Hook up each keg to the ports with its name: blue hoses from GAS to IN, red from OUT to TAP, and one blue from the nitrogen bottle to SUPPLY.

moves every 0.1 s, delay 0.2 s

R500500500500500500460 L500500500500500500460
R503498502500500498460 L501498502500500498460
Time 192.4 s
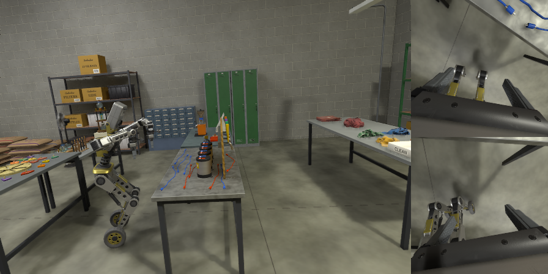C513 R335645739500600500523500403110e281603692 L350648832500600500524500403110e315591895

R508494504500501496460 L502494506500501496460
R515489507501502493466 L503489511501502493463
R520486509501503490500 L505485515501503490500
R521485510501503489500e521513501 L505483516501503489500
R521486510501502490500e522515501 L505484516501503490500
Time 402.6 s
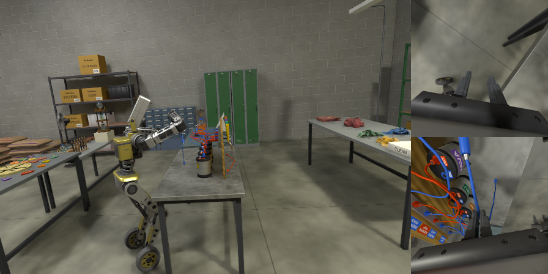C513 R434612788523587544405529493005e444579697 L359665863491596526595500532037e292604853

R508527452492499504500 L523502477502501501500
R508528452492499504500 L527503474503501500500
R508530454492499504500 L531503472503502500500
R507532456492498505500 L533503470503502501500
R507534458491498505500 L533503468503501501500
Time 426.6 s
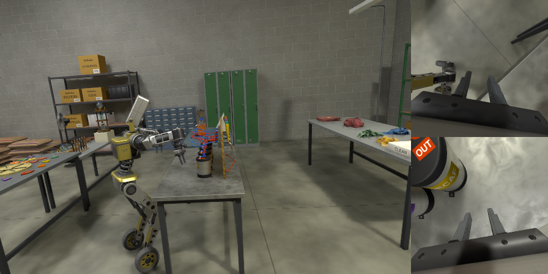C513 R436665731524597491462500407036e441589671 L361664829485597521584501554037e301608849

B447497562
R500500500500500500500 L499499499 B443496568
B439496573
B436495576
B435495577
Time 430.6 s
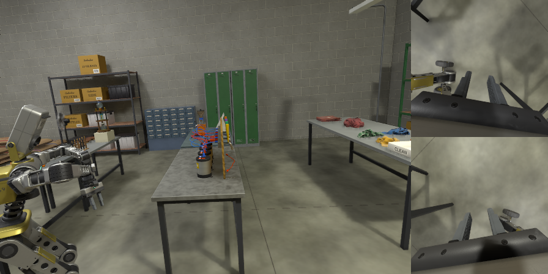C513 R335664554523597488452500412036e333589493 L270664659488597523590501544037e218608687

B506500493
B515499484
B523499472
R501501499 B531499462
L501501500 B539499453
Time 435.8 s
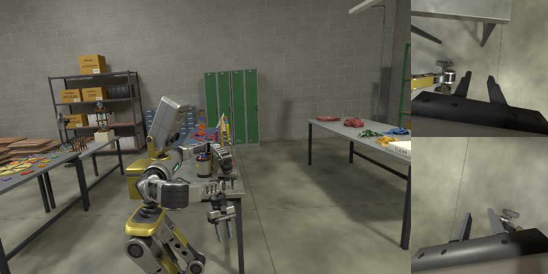C513 R519664469511597477409500459036e487589421 L530664592504597526598501482037e507608647

B568501526
B566501525
B563501524
B559502522
B556501521
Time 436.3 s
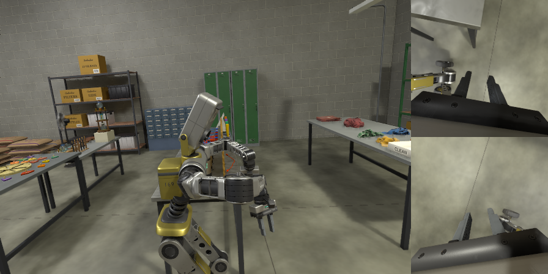C513 R560665475513597478413500451036e527589424 L559664599502597526600501491037e529608650

B553501520
R500500500 B549501519
L500500499 B544501517
B538500515
B533500512
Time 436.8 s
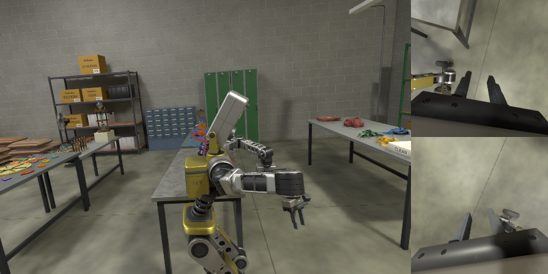C513 R595665484514597479417500444036e566589430 L585664607499597526600501499037e550608656

B528500510
B523500509
B518500507
B512500504
B506500502
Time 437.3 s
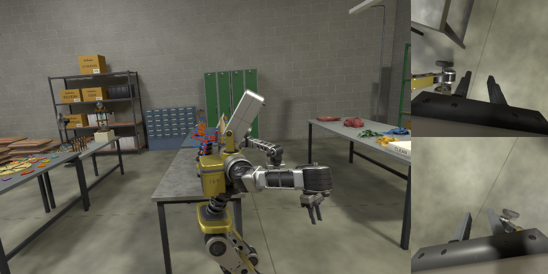C513 R616665491515597480420500440036e591589436 L600664613498597526600501504037e563608660

B503500501
B505500502
B511500504
B518500507
B525501509
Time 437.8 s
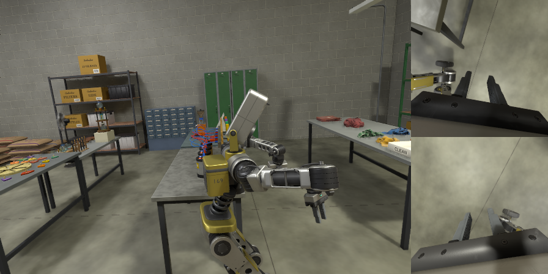C513 R620664492516597480421500439036e596589437 L603664614498597526600501505037e566608661

B530501511
B535500513
B539500515
B544501516
B549501518
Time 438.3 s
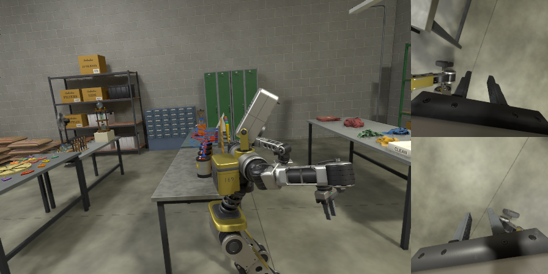C513 R635664498517597480423500436036e612589441 L614664619497597526600501509037e574608664

B553501520
B557501521
L500500501 B560501522
B563501523
B566502524
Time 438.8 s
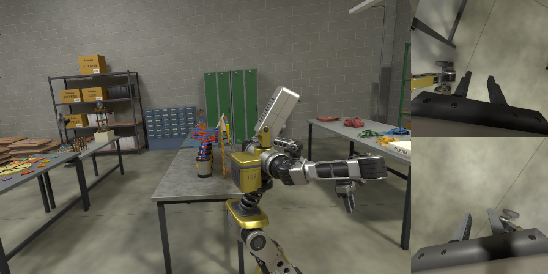C513 R666664511518597482428500431036e646589453 L635664630495597525599501516037e593608673

B569502525
B570502526
B571501527
B571501527
B572502527
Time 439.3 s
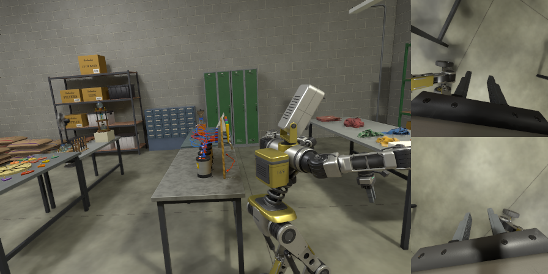C513 R708664534520597484436500424036e700589477 L666664649493597525597501526037e621608688

B572502526
B571502526
B570502526
B568502526
B566501525
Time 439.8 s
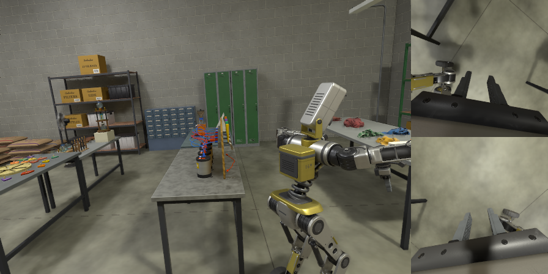C513 R747664560521597486444500417036e745589503 L693664671490597524593501536037e644608705

B564501523
B561501522
B557501521
B553501520
B549501518
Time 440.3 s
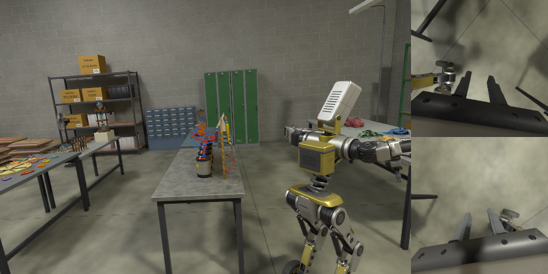C513 R780665587522597488452500412036e781589529 L715664693488597523590501544037e663608722

B545501517
B540501515
B535500513
L500500499 B530500511
B524500509
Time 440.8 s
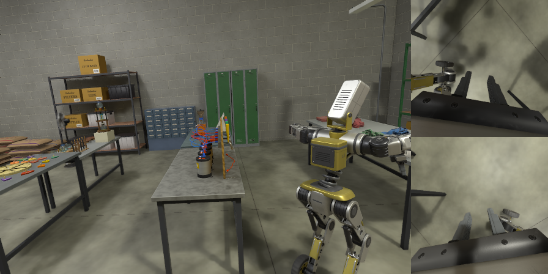C513 R800665607523597489457500410036e802589546 L729664708486597522587501550037e674608732

B518500507
B513500505
B507500502
hold
hold
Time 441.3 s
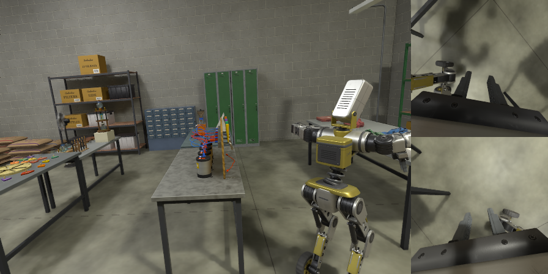C513 R810664617524597490460500408036e814589557 L735664716486597522585501553037e680608739

hold
hold
hold
B501500502
B504500507
B508500512
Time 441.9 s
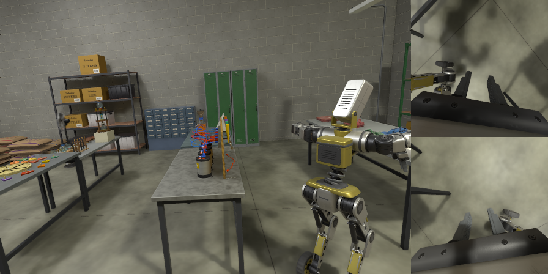C513 R810664618524597490460500408036e814589557 L736664716486597522585501553037e680608739

B511500517
B513500522
B516501527
R500500501 B519501532
B522501536
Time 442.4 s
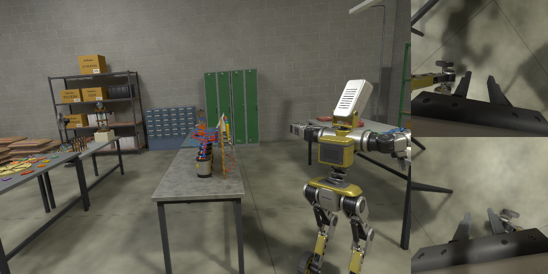C513 R813664628524597491466500406036e823589569 L733664721485597521582501558037e676608741

L499500500 B525501541
B528501545
B530501549
B533501553
B535502558
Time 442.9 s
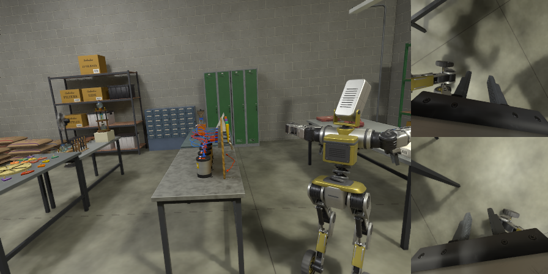C513 R820664654525597495481500402036e839589600 L726664734482597518572501570037e666608745

B537502562
B539502565
B541503567
R500500501 B543503570
R499500501 B544503573
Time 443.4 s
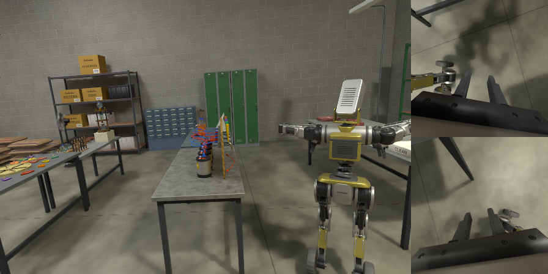C513 R822664695526597501504500400036e853589648 L712664751478597513553501585037e650608747

B546503576
L499500500 B547503578
B548504580
B549504581
B550504582
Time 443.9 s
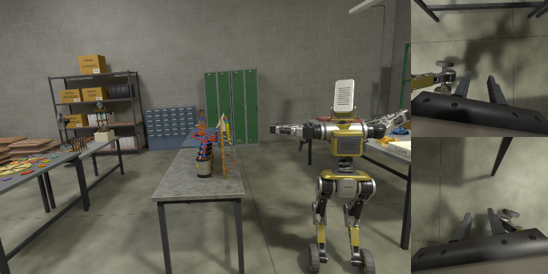C513 R811665745524597508533500406036e854589709 L689664766475597506527501596037e631608744

B551504583
B551504584
B551504585
B551504585
B551504584
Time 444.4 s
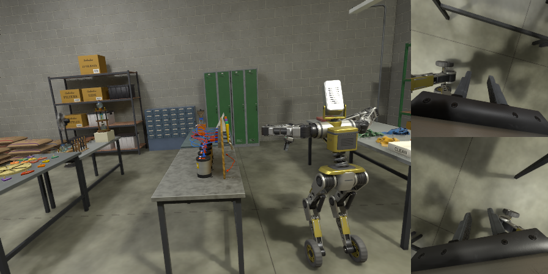C513 R783665793520597516561500421036e835589774 L661664775474597498495501600037e612608735

B551504583
B550504583
B549504582
B548503580
B547503578
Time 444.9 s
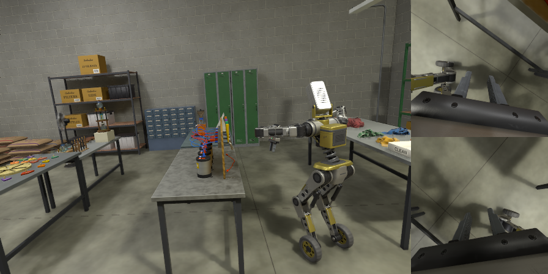C513 R745665827515597521582500442036e805589819 L633664774476597491466501594037e600608724

B546503576
B545503573
B543503571
B541503568
L500500500 B539502565
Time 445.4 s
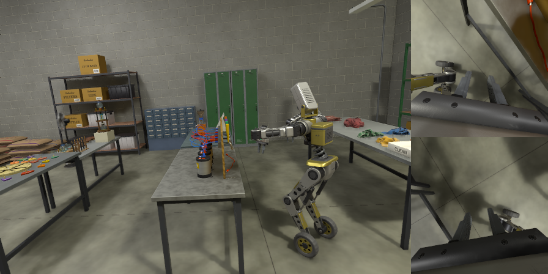C513 R698665849508597524595500469036e758589859 L607664765480597484440501580037e590608708

B537502562
B535502558
B533502554
B531501550
B528501546
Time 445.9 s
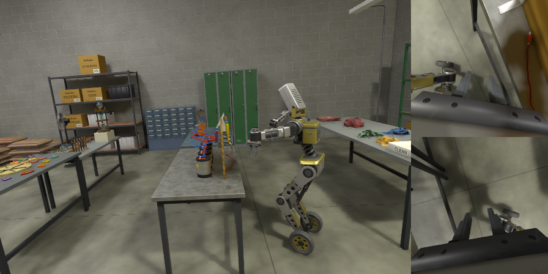C513 R652665856501597526600500495036e703589883 L586664751485597479421501561037e585608690

B525501541
L500500500 B522501537
R501500500 B520500532
B517500527
B514500523
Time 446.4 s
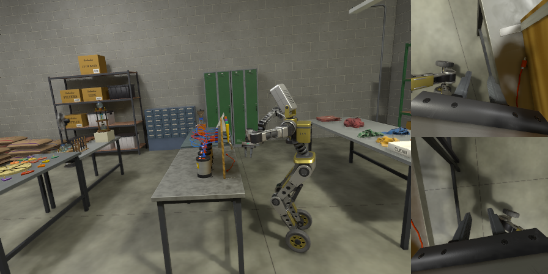C513 R625664854497597526599500510036e676589888 L577664741488597477412501548037e584608681

B510501518
R501499501 L500500501 B507500513
B505500507
hold
hold
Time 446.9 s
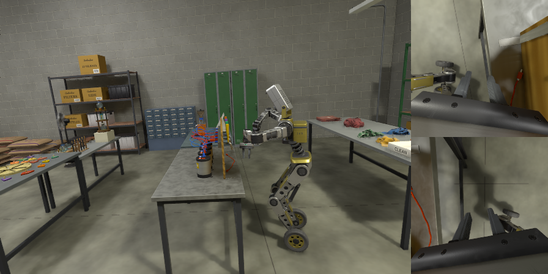C513 R612664852495597525598500519036e660589890 L572664735490597476409501541037e585608676

R500500499
hold
L500500500
hold
hold
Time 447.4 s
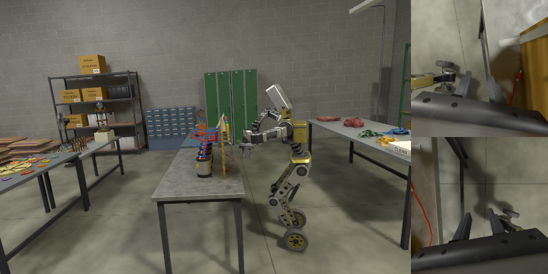C513 R611664852495597525598500519036e659589890 L572664735490597476409501540037e584608676

R499500501
R495501503 L498501501
R489502506499499501500 L497502502501500501500
R482503511499498502500 L495504503
R477504515499498502500 L494504503502500502500
R470505519499498502500 L492505504502499502500
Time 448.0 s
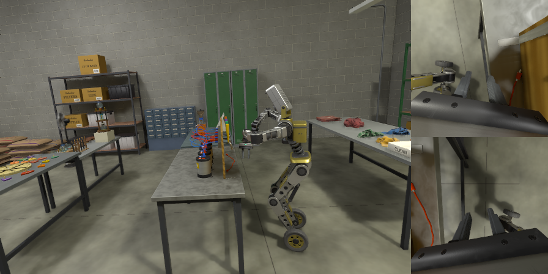C513 R609665853494597525598501520036e658589890 L571665735490597477409500540037e584609677

R465506522498498503500 L491506505502499502500
R460507525498497504500 L490507507503500503500
R457507527498496504500e486504495 L489507507503500503500
R457507526498496504500 L489507506503499503500
R459507525498497503500 L490507506503499503500
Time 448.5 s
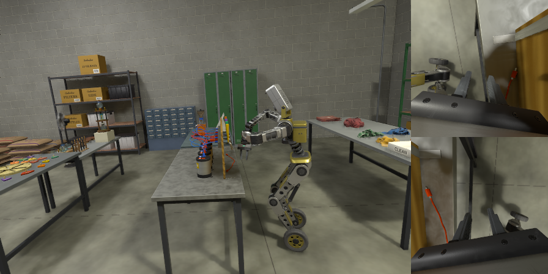C513 R588668865488597521597507524036e653593888 L566668738485597481408494539037e584610678

R465506522498498503500 L491506506502500503500
R470505518499498503500 L491505505502500502500
R477503514499498503500 L493504504502500502500
R483502510 L495504503
R491501506500499501500 L498502502501500501500
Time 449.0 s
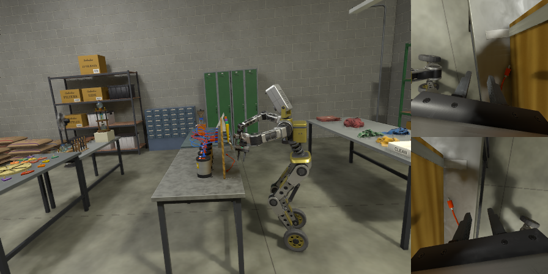C513 R570672876483597517595512529036e646596885 L561671741481597485408488538037e583612679

hold
hold
hold
R498501499501499500540 L501501501499501500540
R496501499502498500540 L503502502497503501540
